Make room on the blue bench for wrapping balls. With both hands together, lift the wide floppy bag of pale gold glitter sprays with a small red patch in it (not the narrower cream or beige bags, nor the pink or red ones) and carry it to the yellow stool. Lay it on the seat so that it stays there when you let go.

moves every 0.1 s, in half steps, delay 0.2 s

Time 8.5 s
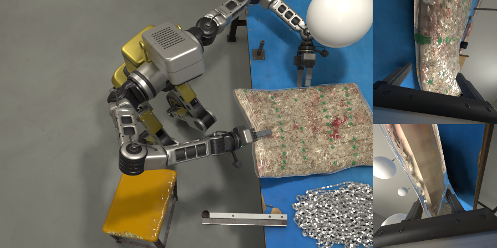C567 R570800367588536532459591510056e455758332 L618822426493546412496411454110e572791525

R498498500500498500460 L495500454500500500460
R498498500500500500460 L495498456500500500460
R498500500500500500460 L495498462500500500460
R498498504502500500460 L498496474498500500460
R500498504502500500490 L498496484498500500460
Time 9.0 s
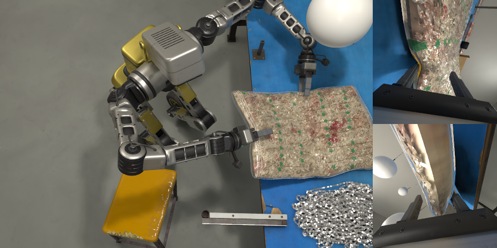C567 R570800367588536532459591509035e455758332 L618823415493547412496412453068e577792520

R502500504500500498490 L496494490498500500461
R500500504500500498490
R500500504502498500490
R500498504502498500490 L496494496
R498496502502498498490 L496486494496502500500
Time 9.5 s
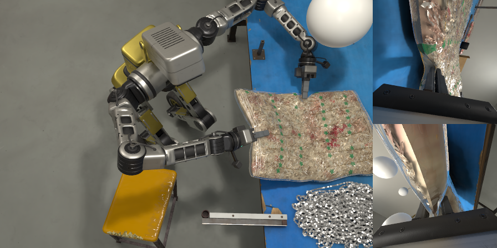C567 R569800367588536532459591510020e455758332 L618823413493547412496412453002e577793519

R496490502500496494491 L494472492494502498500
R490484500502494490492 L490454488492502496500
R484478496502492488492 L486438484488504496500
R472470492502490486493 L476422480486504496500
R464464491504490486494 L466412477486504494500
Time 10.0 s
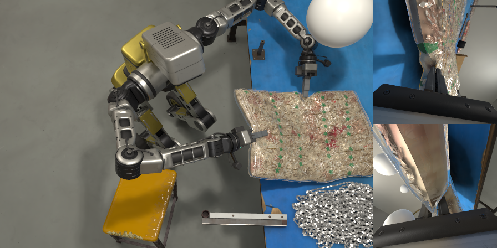C567 R567797366588531535464593509013e451764328 L617815411493543410494410457002e577792519

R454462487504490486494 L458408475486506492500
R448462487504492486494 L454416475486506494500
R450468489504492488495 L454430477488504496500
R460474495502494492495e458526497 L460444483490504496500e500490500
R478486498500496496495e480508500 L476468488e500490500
